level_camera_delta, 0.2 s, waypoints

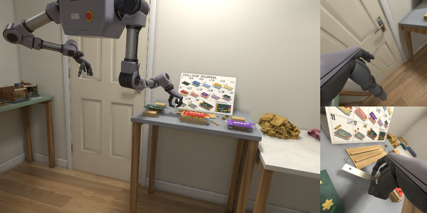R 129 346 1383, 0 100 0, 98 0 21, 6, tips 15 31 109, 22 57 110, 5 45 62, -12 42 56, -28 40 51. L -537 184 1556, 0 100 0, -42 0 -91, 96, tips 15 12 123, 26 -105 124, 5 -106 125, -16 -106 122, -40 -102 103. Base. Camera 400, 2 24 97, 100 -7 0

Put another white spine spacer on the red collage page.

R526473437499538502494t501509497i499492496m500500500r500500500l500500500 L500500500 B500500500
